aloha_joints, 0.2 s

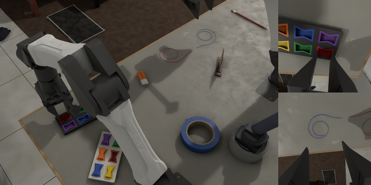R joints 0 30 69 85 90 2, 401 -295 112, -8 0 -100, 2 100 0, 75. L joints -1 38 76 66 90 -13, 451 316 25, 1 0 -100, 21 98 0, 29. Camera -67 511 771, 44 -44 -78, -71 -71 0
[-0.015, 0.665, 1.318, 1.150, 1.573, -0.226, 0.39, 0.009, 0.529, 1.206, 1.490, 1.565, 0.027, 1.00]

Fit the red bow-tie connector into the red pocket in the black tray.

[-0.015, 0.665, 1.325, 1.142, 1.573, -0.226, 0.33, 0.009, 0.529, 1.206, 1.490, 1.565, 0.027, 1.00]
